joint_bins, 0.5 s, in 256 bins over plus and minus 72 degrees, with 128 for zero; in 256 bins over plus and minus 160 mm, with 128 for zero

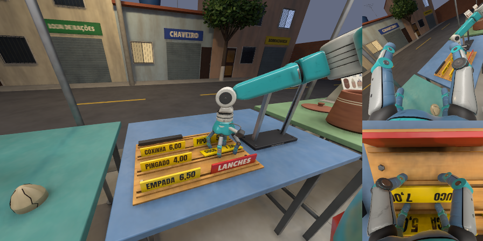R joints 37 72 -62 96 81 -69 6, 372 -430 17, -12 4 -99, 90 42 -9, 82, tips 0 -47 123, 47 0 123, 0 48 123, -48 0 123. L joints 17 45 2 132 -89 49 -90, 415 177 395, 46 -88 -7, -82 -46 33, 126, tips 0 73 123, 73 0 123, 0 -73 123, -73 0 123. Torso joints 461. Base. Head -37 25. Camera 150 -55 338, 73 -54 -43, -60 -80 0

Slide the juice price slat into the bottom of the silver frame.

125 132 128 137 122 133 135 166 128 128 128 128 128 128 128 128 128 128 128 128 128 128 128 128 128 128 128 255 128 128 128 128 128 128 128 128 128 128 128 128 128 128 128 128 128 128
